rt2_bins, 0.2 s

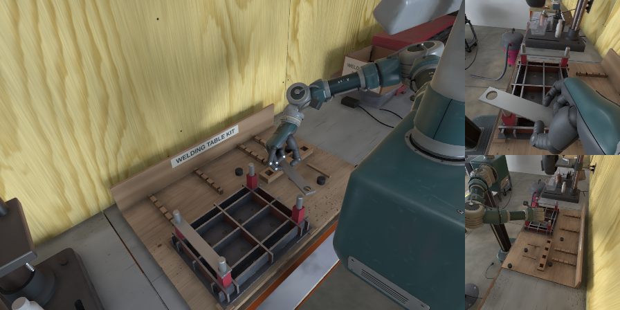R 384 -163 188, -48 19 -86, 35 94 1, 16, tips 18 25 107, 18 67 107, 6 45 62, -10 42 56, -22 42 51. Base. Camera 25 371 749, 58 -53 -62, -70 -71 -6

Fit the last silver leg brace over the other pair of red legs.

0 140 143 128 128 128 156 253 128 128 128 128 128 128 128 128 128 128 128 128 128 128 128 128 128 128
